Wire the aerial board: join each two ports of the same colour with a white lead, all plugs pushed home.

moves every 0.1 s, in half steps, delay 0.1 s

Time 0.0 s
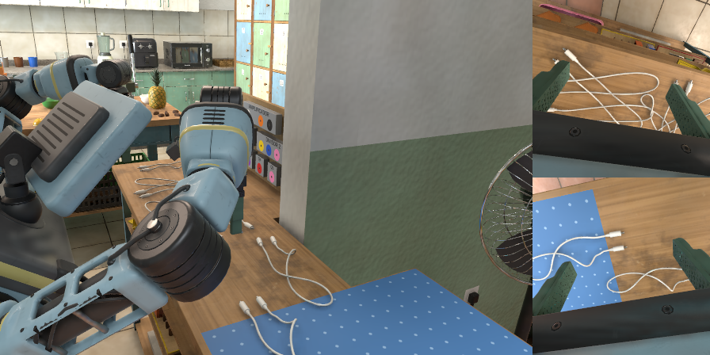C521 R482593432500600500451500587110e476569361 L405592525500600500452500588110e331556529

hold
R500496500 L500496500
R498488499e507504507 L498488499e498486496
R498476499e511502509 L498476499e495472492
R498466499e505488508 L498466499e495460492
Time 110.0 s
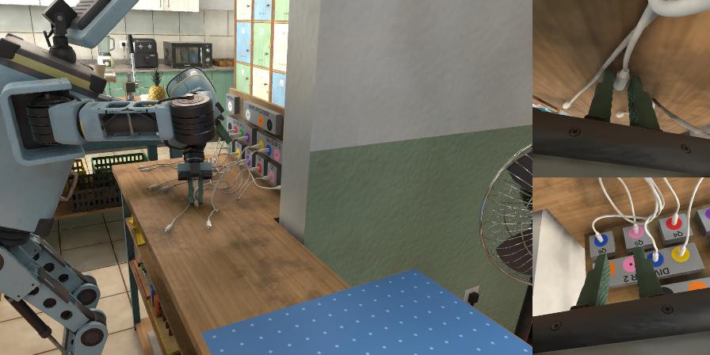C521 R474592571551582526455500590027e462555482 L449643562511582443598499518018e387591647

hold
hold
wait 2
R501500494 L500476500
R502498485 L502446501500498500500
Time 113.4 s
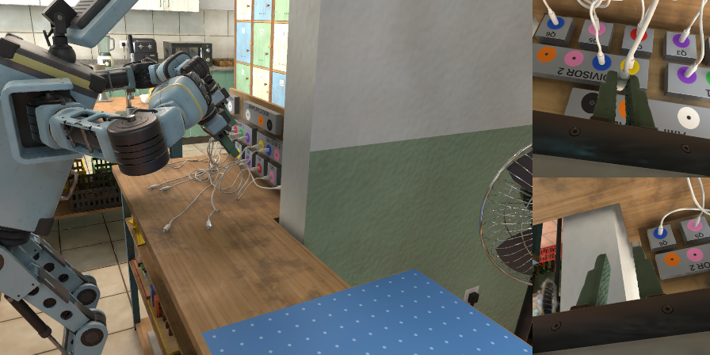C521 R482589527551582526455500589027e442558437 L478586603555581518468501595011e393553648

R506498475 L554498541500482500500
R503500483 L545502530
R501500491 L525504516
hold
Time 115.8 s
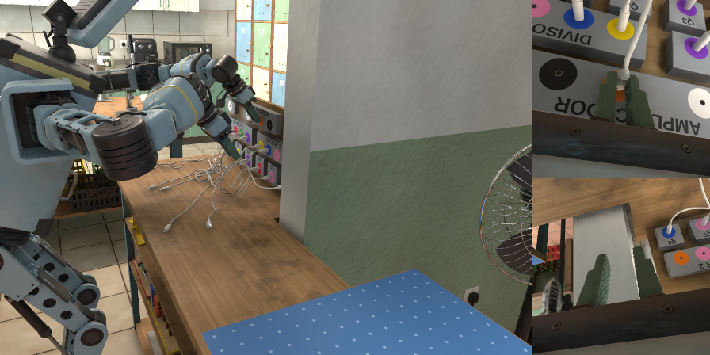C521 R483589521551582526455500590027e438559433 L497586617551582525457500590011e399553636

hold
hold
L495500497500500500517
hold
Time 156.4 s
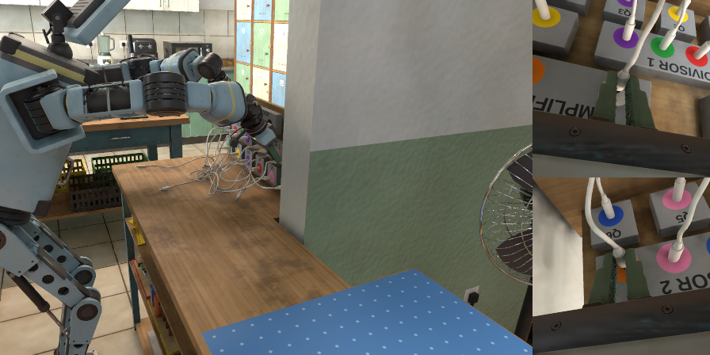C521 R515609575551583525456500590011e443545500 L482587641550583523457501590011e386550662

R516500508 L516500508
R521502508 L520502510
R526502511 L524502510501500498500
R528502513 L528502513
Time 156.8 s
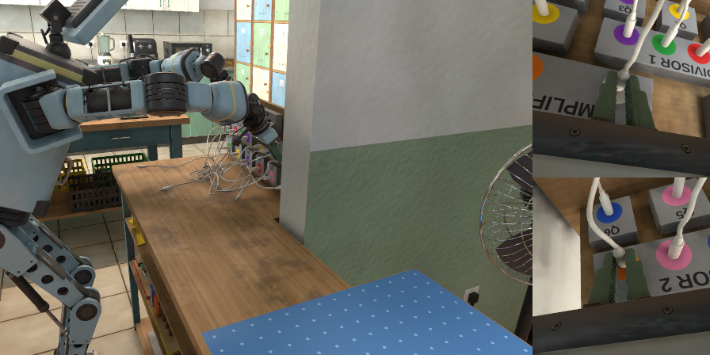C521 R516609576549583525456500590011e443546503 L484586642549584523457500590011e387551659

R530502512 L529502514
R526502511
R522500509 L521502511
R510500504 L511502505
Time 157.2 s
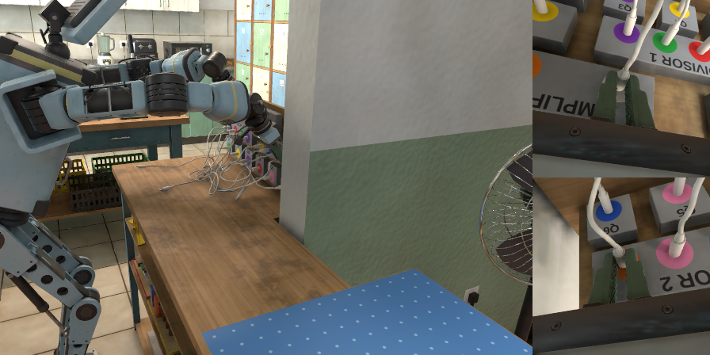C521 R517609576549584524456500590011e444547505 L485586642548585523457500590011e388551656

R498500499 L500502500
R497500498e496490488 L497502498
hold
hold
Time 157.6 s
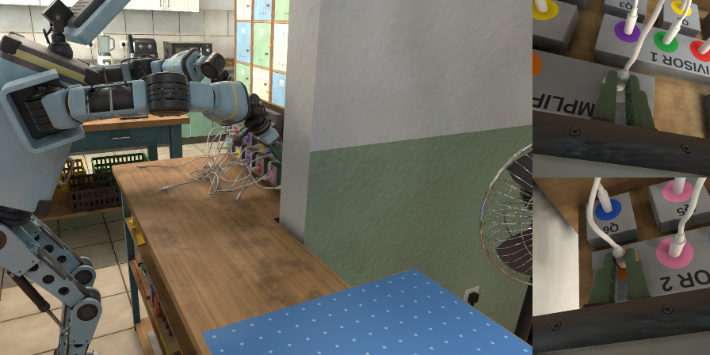C521 R517609576550583525456500590011e443546502 L485586642550583524457501590011e387550660

hold
L498502499499500502517
hold
L498500499500500500500
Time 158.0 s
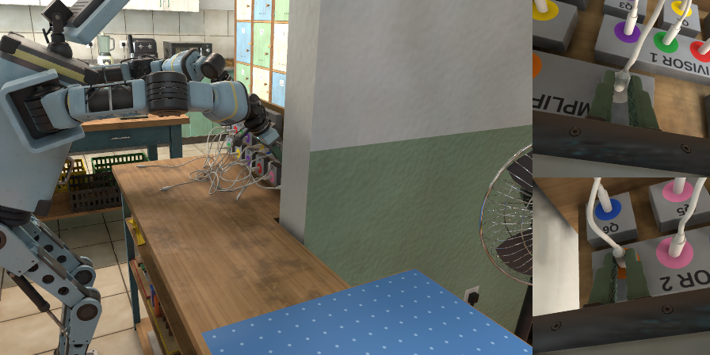C521 R517609576551582525456500590011e443545502 L485587642550583523457501590024e387551660

hold
L492490502
L475474506
L457464523
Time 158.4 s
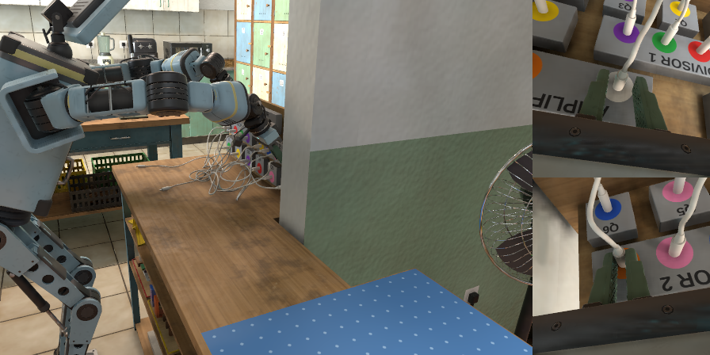C521 R517609576551582525456500590011e443545502 L483585642550583524457501590028e386550661

L441468548
L436482568e450488591
L437496578500500500500e443494592
L443510584501498498500
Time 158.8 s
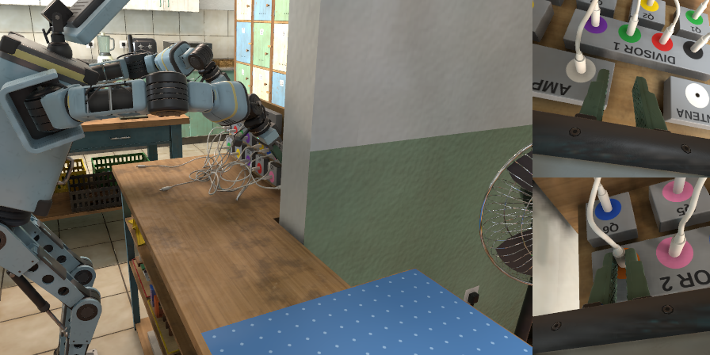C521 R517609576551582525456500590011e443545502 L471580653551583524457501590028e379547676

L446522586
L452532584
L460546579
L478564566501500498500e457530542
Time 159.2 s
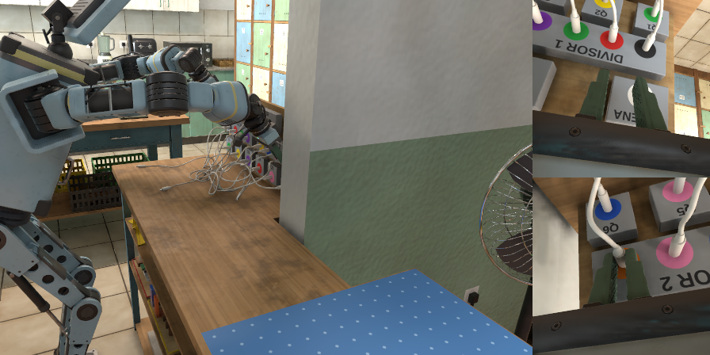C521 R517609576551582525456500590011e443546502 L460586672551582524456501590028e366551693

L500582545501498498500
L516580524
L523560512
L518534504
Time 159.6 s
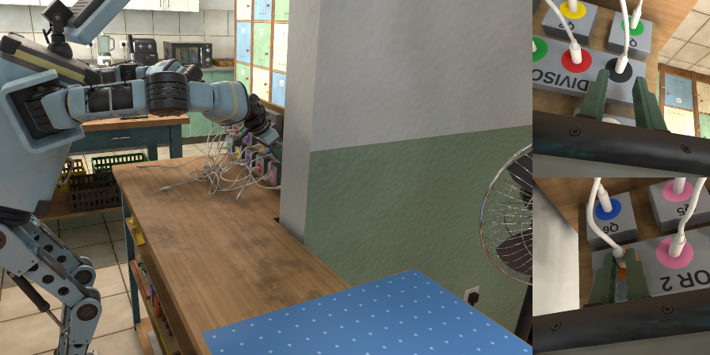C521 R517609576551582525456500590011e443546502 L461602680552582525456501590028e361559698

L509516501
hold
hold
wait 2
L503506502500500500496
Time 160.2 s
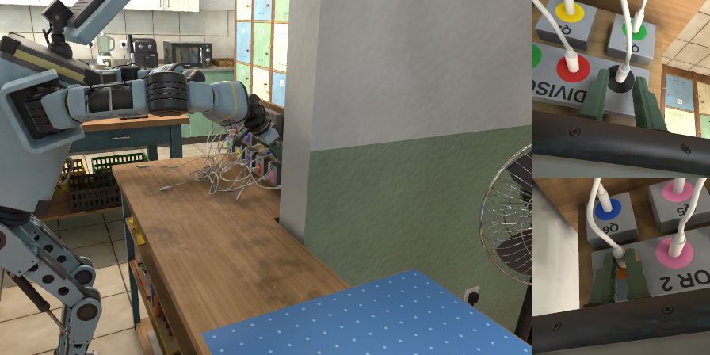C521 R517609576551582525456500590011e443546502 L463605681552582525456501590028e363562697

L508514505
L510518506501502503500
L511516505
L506510501
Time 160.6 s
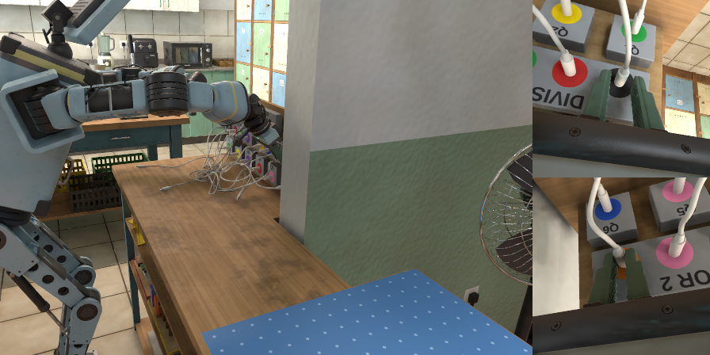C521 R517609576551582525456500590011e443546502 L464608682551582525456500590024e364563696

L502502501
hold
L500498500500500500476
hold
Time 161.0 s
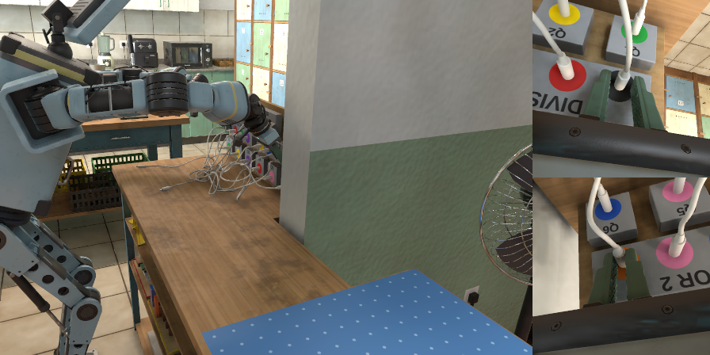C521 R517609576551582525456500590011e443546502 L465609682551582525456500590024e364563696

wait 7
L499498497
hold
hold
L509498501
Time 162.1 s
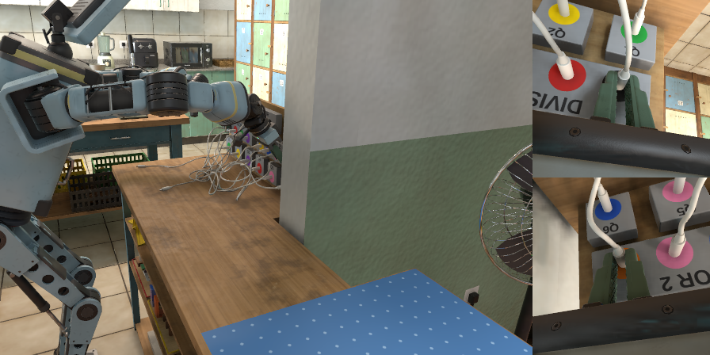C521 R517609576551582525456500590011e443546502 L465609682551583525456500590011e364563695

L517498506
L522500509
L523500512
L526500511
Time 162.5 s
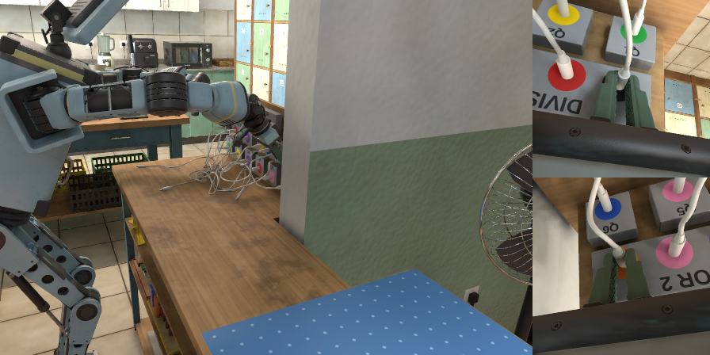C521 R517609576551582525456500590011e443546503 L466609683549584524456500590012e366563694

L524500508
hold
L517502506
L506502501e494496506
L493502496
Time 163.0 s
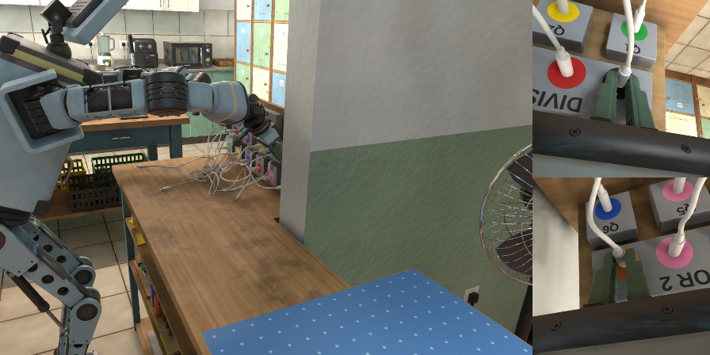C521 R517609576551582525456500590011e443546503 L466609683549584524456499590011e366563694

L493502493
R498502496
hold
hold
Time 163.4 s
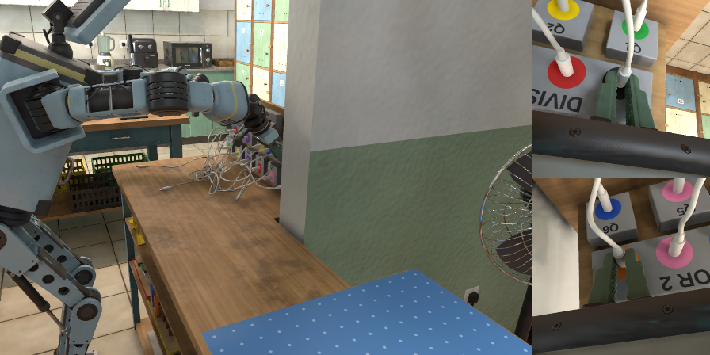C521 R517609576551582525456500590011e443545502 L466609683552582525456500590011e365563695

R498502496499502502517 L493500493498500503517
hold
R498500499500500500500
hold
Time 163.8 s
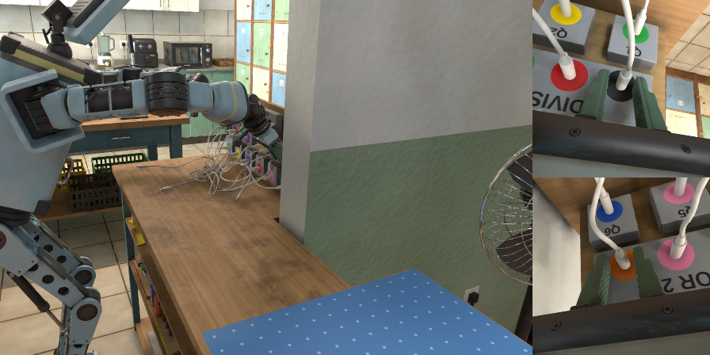C521 R517609576551583525456500590028e443545502 L465609682551582525456500590028e365563695

R493490500 L494492499
R477470495 L479472492500502500500
R460454492500490500500 L464454482500510500500
R447450495500476500500 L454450476500524500500
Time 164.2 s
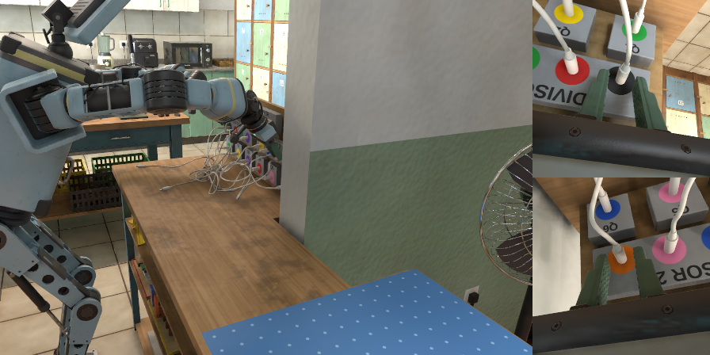C521 R514605575551582525455500589028e442544500 L462605681551583524457500590028e363561697

R446458499500466500500 L457456475500534500500
R455466505500462500500 L466468479500538500500
R459476505500462500500e487496468 L469476481500540500500e462490526
R460478503500462500500e486498473 L469480481500540500500e462490523
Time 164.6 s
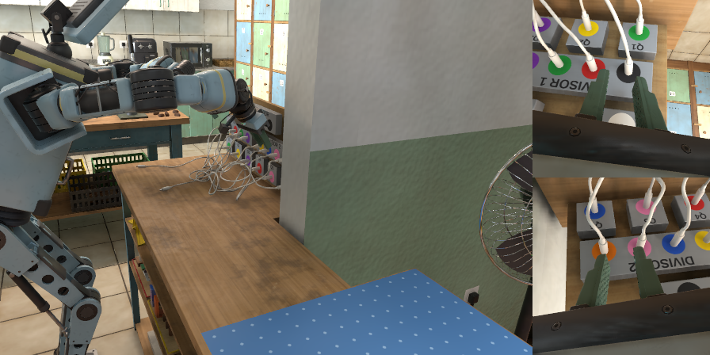C521 R503596575543582537434500575028e439542490 L453596676556582510481500598028e355558703

R459480505500460500500e488502474 L468480480500538500500
R457480504500460500500 L468480480500538500500
R456484503499462502500 L467484482500538500500
R455482505500462500500 L465482480500540500500
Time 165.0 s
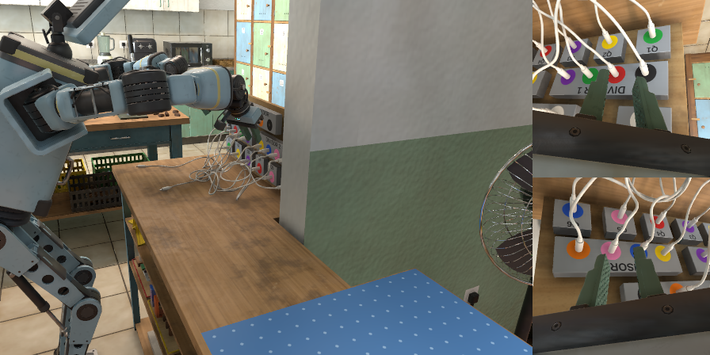C521 R493592576530582548415500553028e436542484 L446592671556582494511500599028e347557708

R454486506500462500500 L462486478500540500500
R452488505500462500500 L462486478500538500500
R450488504500460500500 L462488478500538500500
R450490504500460500500 L460490477499540502500
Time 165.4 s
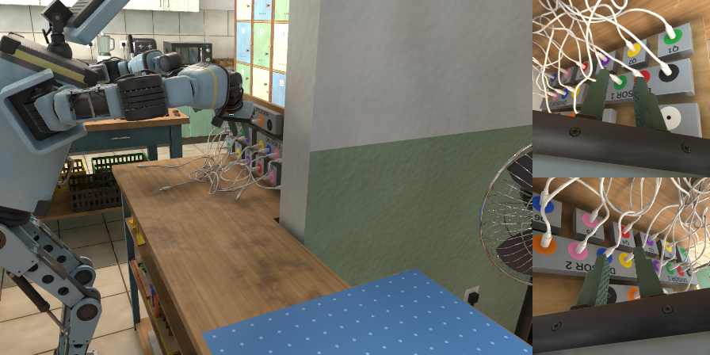C521 R483588577515582555404501526028e435544481 L438588667553582478539499592028e341558711

R449492506500462500500 L457494478499538502500
R447494505500462500500e498500496 L457496478500538500500e479500508
R446496504500462500500e498496499 L457496478500540500500
R446498504500462500500 L457496478500540500500
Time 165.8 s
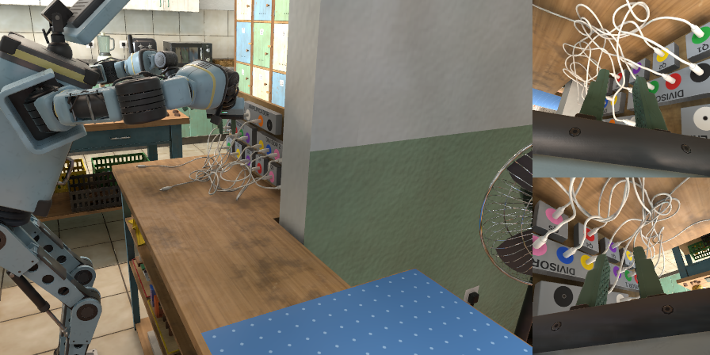C521 R472587578499582557400501497028e434545479 L429587662544582464564500577028e336559713

R447502502500462500500 L456502480500538500500
R448502503500462500500 L454504479500538500500
R447504505499460502500 L454506479500540500500
R445506505499460502500 L455506481500538500500
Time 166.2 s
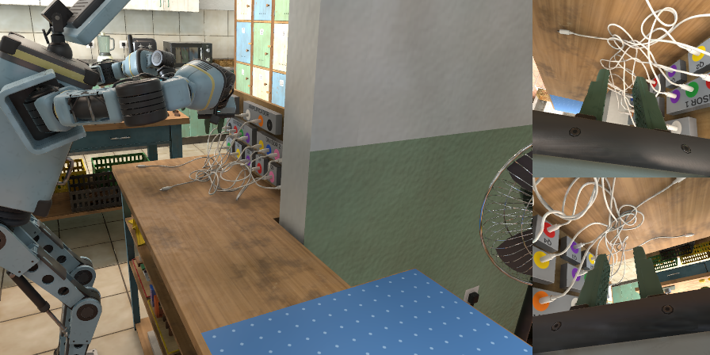C521 R460587579483582554405501468028e434546479 L419587657532582453584499555028e333561714

R447508505500462500500 L455508481500538500500
R448512503500462500500 L453510480500540500500e494504501
R448512503500462500500 L455514481500540500500
R447516505500462500500e510500518 L457516482500538500500
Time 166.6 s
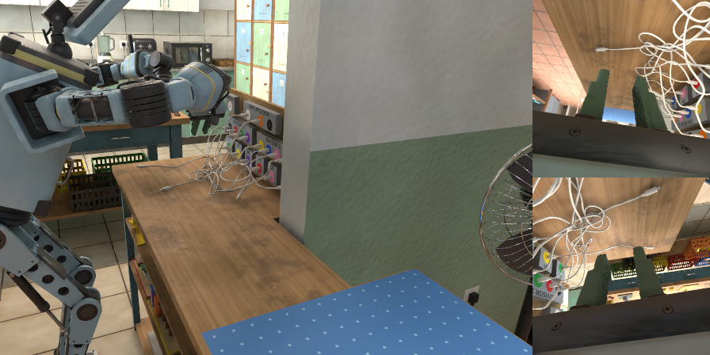C521 R448589579468582547418501442028e436548482 L409589653517582445596499528028e331562714

R448518503500462500500e508500517 L457518482501538503500
R450518504500462500500e511504521 L457520482502538501500
R453520504500462500500e513508525 L458522483500538500500
R453524504500460500500e514510527 L457524485499538502500
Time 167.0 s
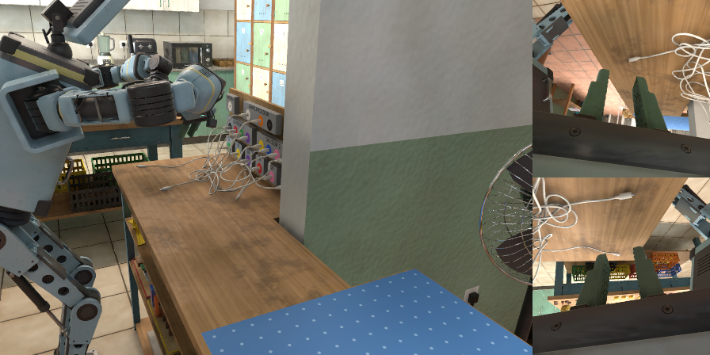C521 R437593580456582535438501421028e438548486 L399593649500582443600499499028e331565714

R454524502499460502500e512504529 L459524486500540500500
R457524504500462500500e513506532 L462524488500540500500
R457530504500462500500e514510535 L462530488500538500500
R460532503500462500500 L462532488500538500500
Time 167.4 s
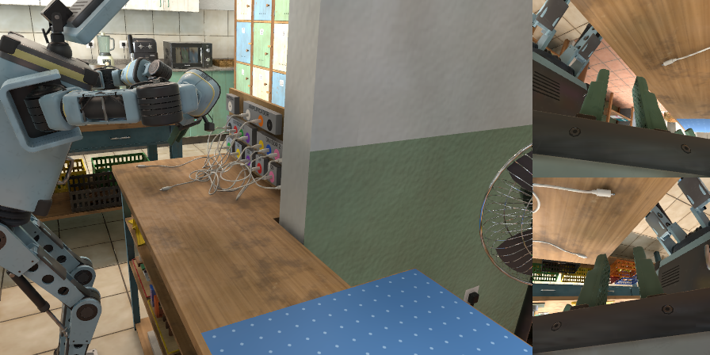C521 R427599581447582521464501407028e441549493 L390599646483582445595499470028e333567713

R464528506500462500500 L466526490500538500500
R465534504500462500500 L468532492502538501500
R467532503500462500500 L469534493502538501500
R469532504500462500500e511508547 L472536492500538500500e517512492
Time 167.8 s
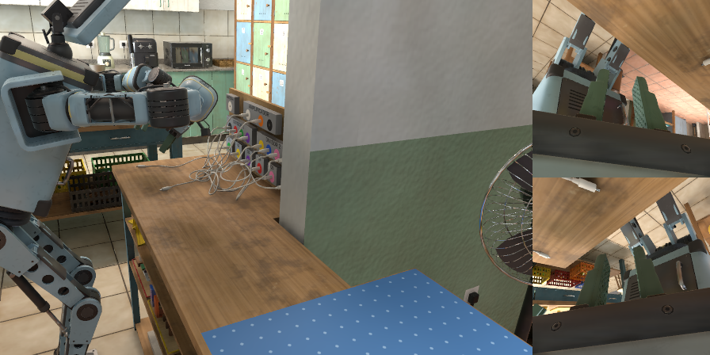C521 R419605582443582505493501400028e444553501 L383605644469582453583499444028e335571712

R471534505498462499500 L474534496500538500500
R475534506498462499500 L476532497500538500500
R478536505500462500500 L479536496500538500500
R480536506500462500500 L482536498500540500500
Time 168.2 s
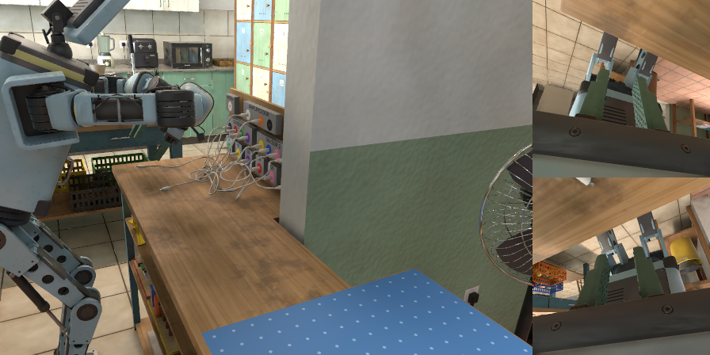C521 R413613583444582487522500402028e446556512 L377613643456582464563499422028e339574710

R484534507500462500500e503512549 L485534502502540501500
R487534509500462500500e500510552 L487534501500538500500e526496488
R490536508500462500500e498514553 L489536503500538500500e528486489
R492538509500462500500 L494538506500538500500e529486488
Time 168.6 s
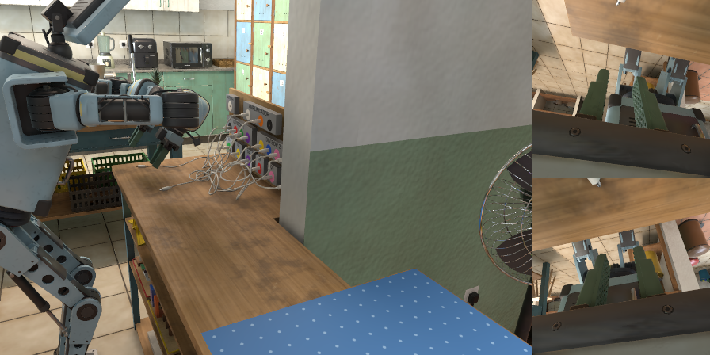C521 R410620584450582472549500413028e447559523 L374621643447582478537499407028e345577707

R503546518501466498500 L505544510500534500500e528492485
R518560532500472500500 L522560518501530498500e531504481
R532554536500480500500 L536556522501520498500e531500481
R541536533 L543536525500508500500e527492484
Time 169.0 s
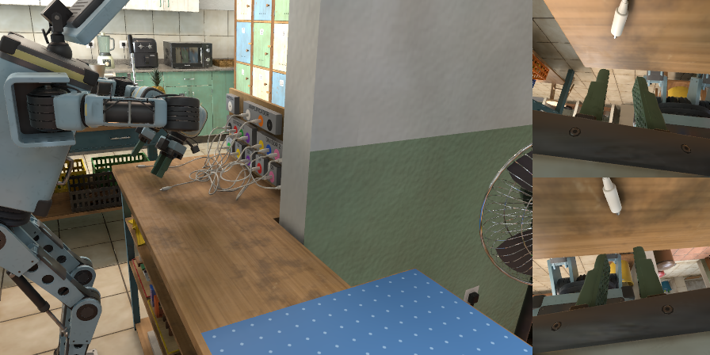C521 R412631590458582461569500427028e445564535 L376632646443582492513500401028e351575704

R536514522 L536514518
R516506508 L516506508
hold
hold
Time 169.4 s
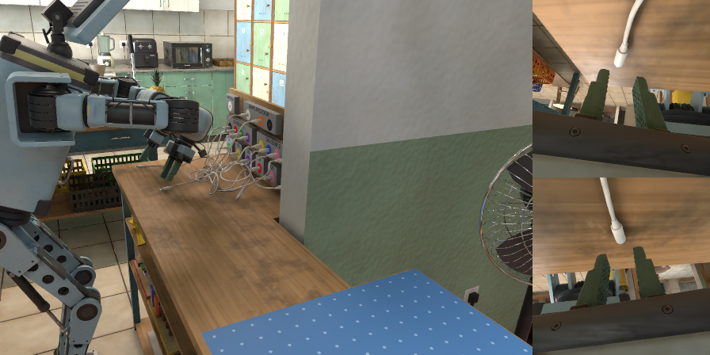C521 R417635593459582460570500429028e444567541 L382635649443582493511499401028e355575702

hold
R500518500 L498516503500502500500
R498534499 L494532506500504500500
R498538499 L495536504
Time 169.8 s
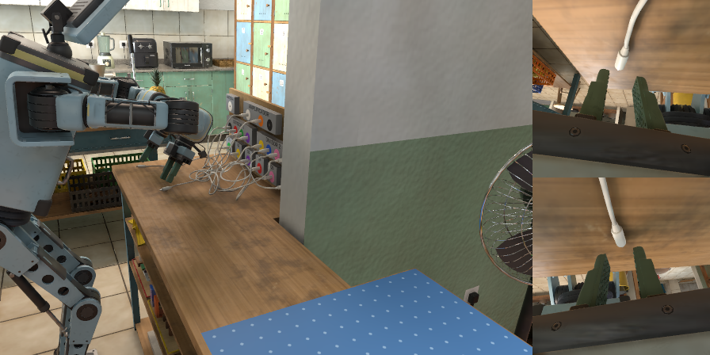C521 R417637593459582460570500429028e444568541 L382638650443582494510500401028e355575702

R500530500 L499530502
R500520500 L500520500
R500512500 L500512500
R500506500
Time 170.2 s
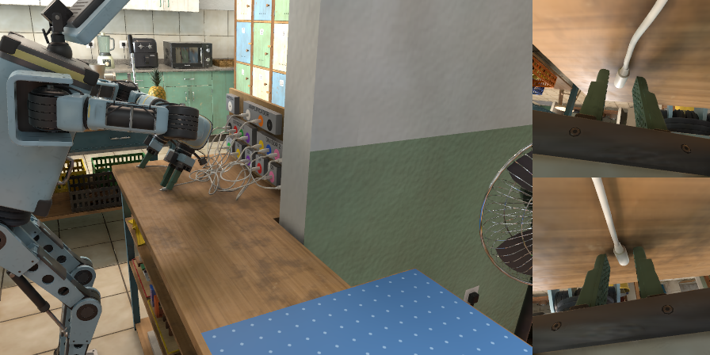C521 R417643593459582460570500428028e443572542 L381643650443582494510499400028e354579701

hold
hold
R500500500500502500472 L500500500500500500472
hold
R500500500500500500500
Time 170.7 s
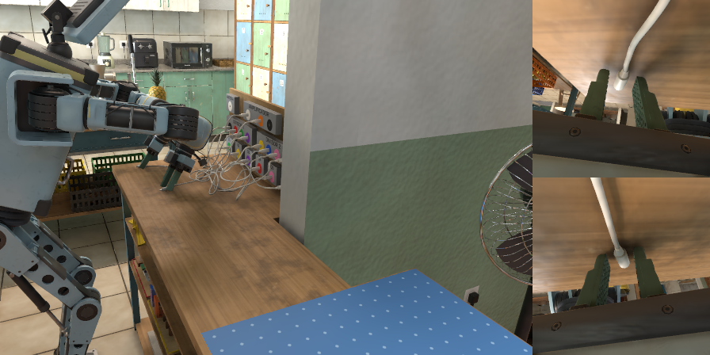C521 R417643593459582460570500428023e443573542 L381643650443582494510499400026e354579701

hold
hold
hold
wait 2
R484482492 L482484491
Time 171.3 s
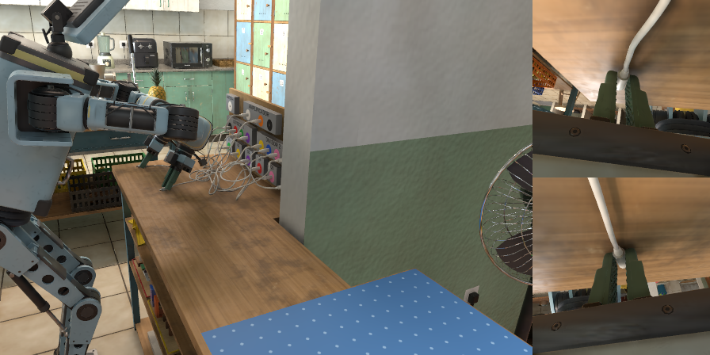C521 R417643593459582460570500428011e443573542 L381643650443582494510499400012e354579701

R465464485500502500500e508476484 L467464482500498500500
R455446486500510500500e510466476 L460444477501490498500e480472521
R453438489500520500500e509468470 L461438476500478500500e473468524
R464446497499530502500e507476469 L475446480499470502500
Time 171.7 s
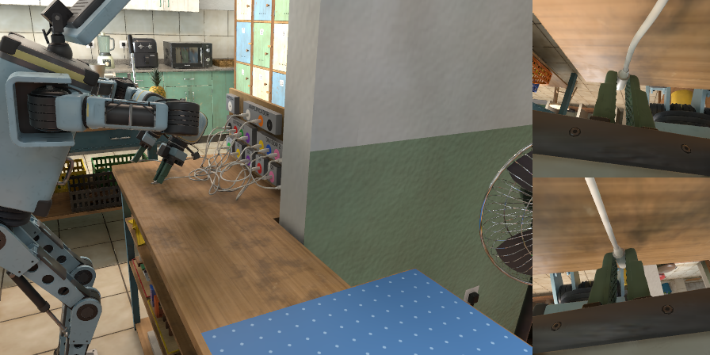C521 R410635591457582463566500425011e445568539 L375635647444583492515500401012e351576704

R479462503499536502500 L491462485499464502500
R490472508499538502500 L499472490499462502500
R495472508502538501500 L504474493500462500500
R496476510500536500500 L505474496500462500500
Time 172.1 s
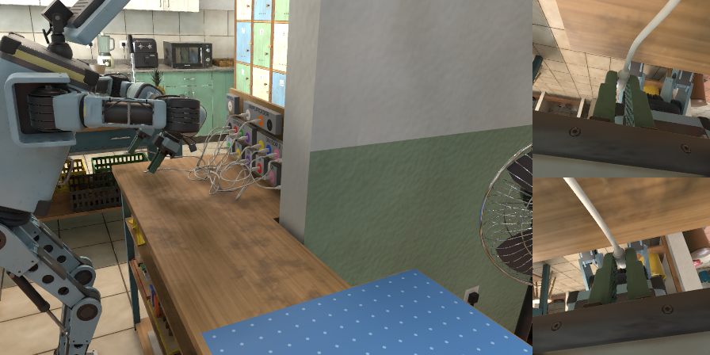C521 R405626591449582475544500410011e446564531 L373626644448582477541500409012e345572708

R498476511500536500500e503486469 L508474495498462499500
R501476510500538500500e502484466 L509476496498462499500
R505476510500538500500e502486463 L513478499500462500500
R507476511501536503500e500488469 L515476498499462502500
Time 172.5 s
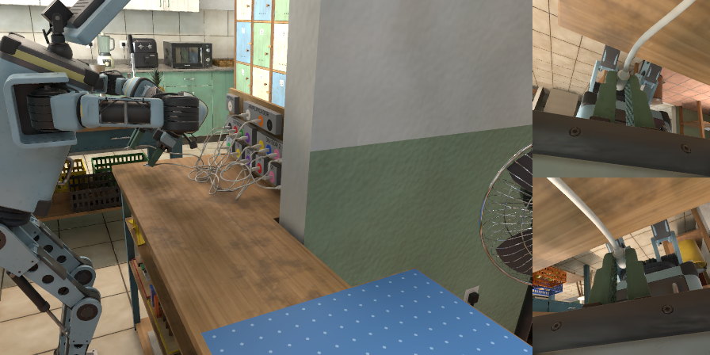C521 R405621593444582491517500401011e447562524 L374621643457582463565499424012e338570711

R509478513502536501500 L517476499499464502500
R511478512500538500500 L521478501500464500500
R514478511500538500500 L522478502501462498500e476484508
R516478512500538500500 L524478503500462500500e476484508
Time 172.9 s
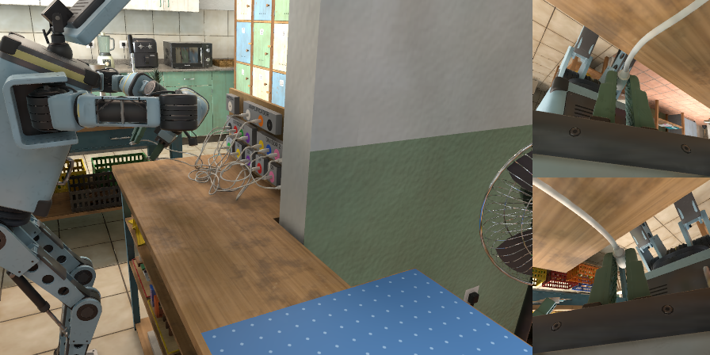C521 R407616596443582507488500401011e447559517 L379616643469582452584500445012e333568713

R519478512500536500500 L526478504500462500500e476488508
R521478511500536500500 L527480505498462499500e477490507
R523478512500536500500 L526478507498462499500
R524478510500538500500 L528478508500462500500
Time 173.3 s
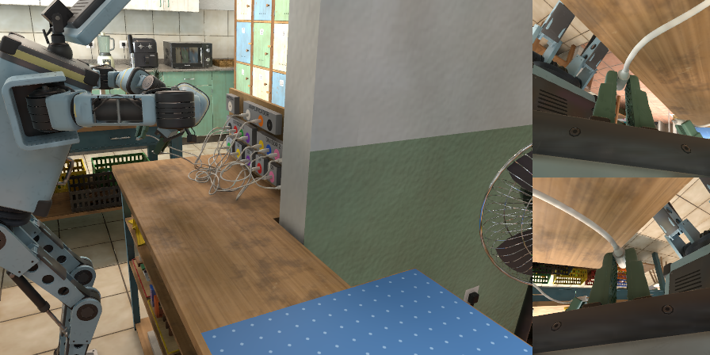C521 R412611599447582522461500408011e446556510 L384611644485582445596499472012e328565715

R527480510500538500500e494480472 L531480507500462500500
R529480511502536501500e493476477 L532480508500462500500
R530480509500536500500e493480477 L533480511500462500500
R532482508500538500500 L533482511500464500500
